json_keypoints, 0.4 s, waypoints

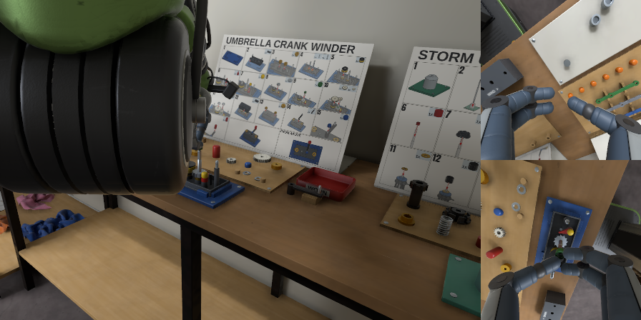R 401 -6 89, 2 -2 -100, -94 -33 -2, 1, tips 0 -9 129, 12 12 131, -12 7 130. L 460 377 109, 0 0 -100, 62 79 0, 17, tips 0 18 129, 12 -17 131, -12 -17 131. Base. Camera -50 -405 302, 78 51 -37, 56 -83 5
{"right": {"points": [397.8, -3.5, 208.7, 410.7, -2.3, 88.9, 390.8, -9.3, 88.6], "thumb": [0.0, -9.2, 129.0], "index": [11.5, 11.6, 130.9], "middle": [-11.5, 6.5, 129.8]}, "left": {"points": [460.1, 377.0, 229.4, 471.3, 391.4, 109.3, 448.2, 362.1, 109.4], "thumb": [0.0, 17.7, 129.5], "index": [11.5, -16.7, 130.8], "middle": [-11.5, -16.6, 130.5]}, "base": [0.0, 0.0, 0.000]}

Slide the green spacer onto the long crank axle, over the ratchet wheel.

{"right": {"points": [397.7, -3.3, 193.2, 410.2, -2.1, 73.4, 391.4, -8.8, 73.1], "thumb": [0.0, -8.2, 129.0], "index": [11.5, 8.4, 130.0], "middle": [-11.5, 6.4, 129.8]}, "left": {"points": [460.0, 376.9, 229.4, 470.9, 391.0, 109.4, 448.3, 362.3, 109.5], "thumb": [0.0, 17.2, 129.7], "index": [11.5, -16.6, 130.8], "middle": [-11.5, -17.0, 130.9]}, "base": [-0.1, 0.0, 0.000]}
